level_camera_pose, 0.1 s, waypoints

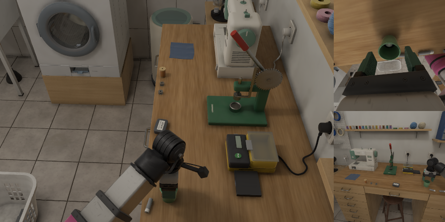R 0 867 555, 0 100 1, -5 1 -100, 70. Camera 1847, -1 70 71, 100 1 0
R500717389500600501495501400070

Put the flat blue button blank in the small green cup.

R494698389507600507495507400069
